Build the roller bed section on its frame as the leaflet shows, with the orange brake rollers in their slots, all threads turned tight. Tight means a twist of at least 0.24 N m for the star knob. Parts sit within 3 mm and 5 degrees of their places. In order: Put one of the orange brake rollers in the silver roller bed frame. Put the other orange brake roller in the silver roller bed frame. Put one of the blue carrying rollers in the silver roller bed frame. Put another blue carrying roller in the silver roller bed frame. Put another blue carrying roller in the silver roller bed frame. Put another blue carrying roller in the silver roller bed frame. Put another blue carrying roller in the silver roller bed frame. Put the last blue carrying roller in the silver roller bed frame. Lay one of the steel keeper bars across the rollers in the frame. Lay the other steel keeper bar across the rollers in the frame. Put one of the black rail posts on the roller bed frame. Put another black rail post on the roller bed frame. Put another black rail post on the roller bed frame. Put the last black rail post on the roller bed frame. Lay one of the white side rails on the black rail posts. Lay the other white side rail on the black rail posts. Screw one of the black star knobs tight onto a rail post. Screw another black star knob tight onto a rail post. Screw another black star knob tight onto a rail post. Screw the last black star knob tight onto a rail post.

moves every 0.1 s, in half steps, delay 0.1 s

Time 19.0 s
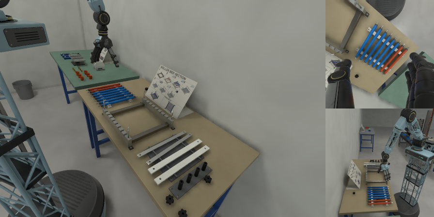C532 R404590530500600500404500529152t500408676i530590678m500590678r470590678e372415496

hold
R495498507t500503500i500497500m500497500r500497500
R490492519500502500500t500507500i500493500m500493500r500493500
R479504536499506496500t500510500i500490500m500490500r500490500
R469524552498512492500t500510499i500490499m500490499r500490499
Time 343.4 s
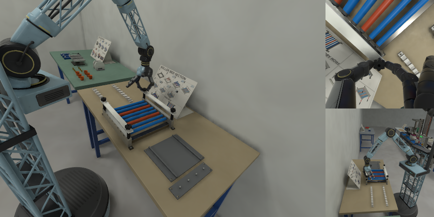C532 R476630522500600500401500512029t500472676i530622660m500523678r470625657e430470466

R498500502500576500500t500525490i500493505m500466484r500493506
R498498502500598500500i500492506r500492506
R498498502500606500500t500525490i500495504m500467484r500492506
R500498502500608500500i500498501r500492506
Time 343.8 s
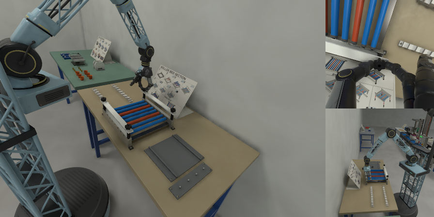C532 R477630522499600500424500565024t500474676i530610669m500522677r470616664e426470471

R500498502500608500500r500492505e457502545
R498498502500608500500i500499500r500492505
R498498502500608500500t500524490i500495503r500492505
R498498502500608500500i500493504r500492505
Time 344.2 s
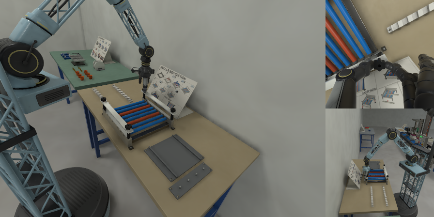C532 R477630522499600500502500600024t500474676i530608670m500522677r470605671e416471481

R498498502498606500500
R498498502498606500500
R498496502500608498500i500496502
R498496502500604498500e455516543
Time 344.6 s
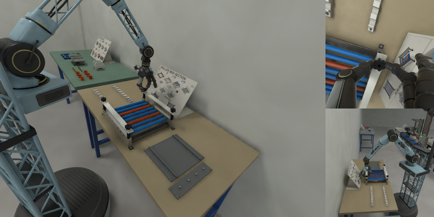C532 R477630522499600500564501577024t500474676i530602673m500522677r470600675e411473487

R498496502500588500500
R498496502500566500500i500497501
R498496502500538500500
hold
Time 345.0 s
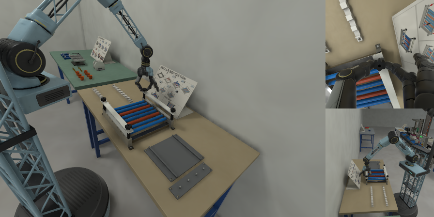C532 R477630522500600500596500529024t500474676i530598675m500522677r470599675e404476494

Ri500497501
hold
hold
R499496504500516500500
R498496502500538500500
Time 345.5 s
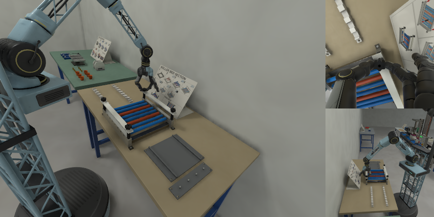C532 R477630522500600500596500526024t500474675i530595676m500522677r470599675e403476495

R498496502500558500500
R498496502500572500500e472518529
R498496502500580500500
R498496502500578500500
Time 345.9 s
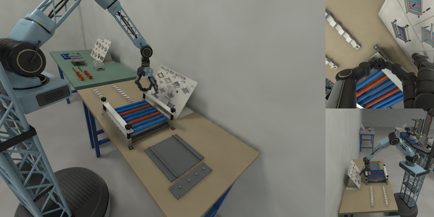C532 R477630522500600500599500489024t500475675i530595676m500522677r470599675e399478499

R498496502500566500500
R500496502500550500500
R500496502500530500500
hold
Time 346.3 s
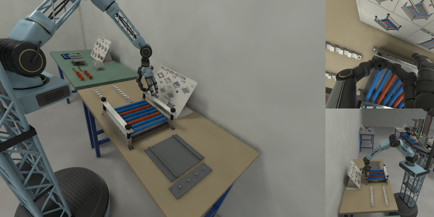C532 R477630521500600500584500445024t500475675i530595676m500523677r470599675e394482504

hold
hold
hold
R500496502502492502500t500512496m500482493
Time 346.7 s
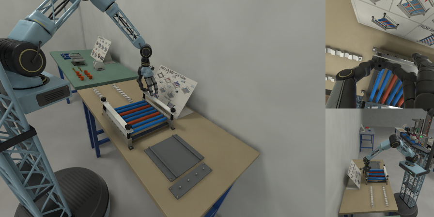C532 R477630522500600499581500442024t500475675i530595676m500523677r470599675e394482504

R500496502502482502500t500499500m500499500e503496495
R500496502500486500500m500501500
hold
Rt500500499
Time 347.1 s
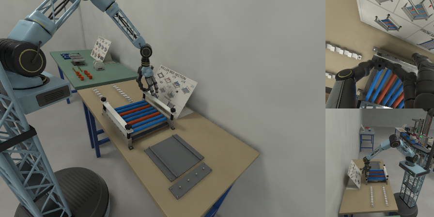C532 R477630522500600500586500449029t500473676i530595676m500525678r470599675e394482504

Rt500499500m500500499
Rt500495500i500502499m500504500r500502499
Rt500493500i500515492m500506500r500513492
Rt500495500i500517491r500519488
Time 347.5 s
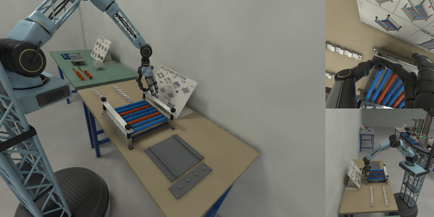C532 R477630522500600500586500449033t500471676i530595676m500527678r470600674e394482504

R500496500i500517490m500502500r500518487
R500486500i500515489r500512491
R500472500t500498500i500513490m500502500r500508493
R497454497t500495500i500510492m500506500r500505495
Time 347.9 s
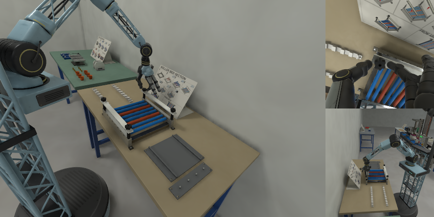C532 R477627522500600500586500449041t500467676i530619662m500531678r470622659e393480503

R494440493t500491500m500509500
R490424492t500489500m500511500r500505496
R487418489t500488500m500511500r500505496
R488426491t500487500i500501499m500512500
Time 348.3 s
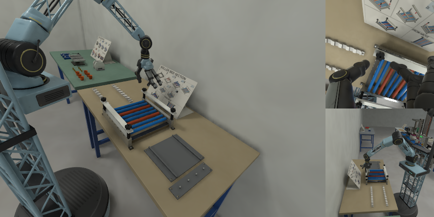C532 R475614521500600500586500449058t500458676i530624658m500540678r470621661e389474499

R490440490r500503497
R492454494
R495464495
R497476497
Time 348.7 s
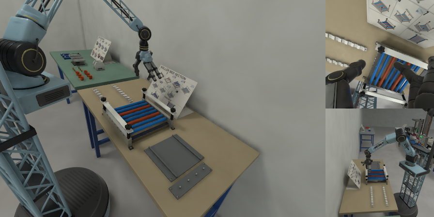C532 R473602519500600500586500449079t500448676i530624657m500550678r470624657e383465492

R498484500
hold
R500496500
hold
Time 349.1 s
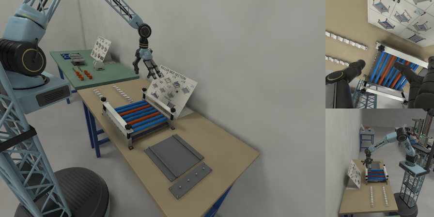C532 R473600519500600500586500449079t500448676i530624657m500550678r470625657e382464491

hold
hold
hold
hold
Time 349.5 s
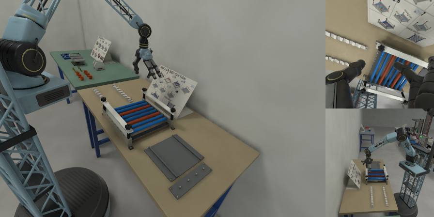C532 R473600519500600500586500449079t500448676i530624657m500550678r470625657e382464491

hold
hold
hold
hold
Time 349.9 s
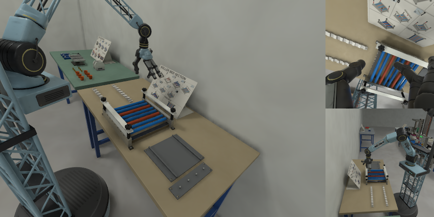C532 R473600519500600500586500449079t500448676i530624657m500550678r470625657e382464491

done
